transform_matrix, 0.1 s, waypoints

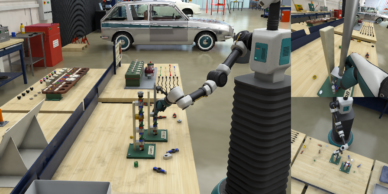R 635 -294 895, 48 -23 -85, -43 -90 0, 16, tips 15 24 124, 15 66 125, 6 45 63, -10 42 56, -22 42 51. Base. Camera 1548 1146 1587, -48 -81 -32, -86 51 -1
matrix: 0.765 -0.427 0.482 0.635 -0.362 -0.904 -0.227 -0.294 0.533 -0.001 -0.846 0.895; gripper: 0.016; thumb: 0.015 0.024 0.124; index: 0.015 0.066 0.125; middle: 0.006 0.045 0.063; ring: -0.010 0.042 0.056; little: -0.022 0.042 0.051
base: 0.000 0.000 0.000

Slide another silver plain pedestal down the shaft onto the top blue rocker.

matrix: 0.765 -0.426 0.483 0.635 -0.362 -0.905 -0.224 -0.294 0.532 -0.003 -0.846 0.885; gripper: 0.002; thumb: 0.016 0.039 0.120; index: 0.017 0.050 0.120; ring: -0.011 0.042 0.056; little: -0.021 0.040 0.052
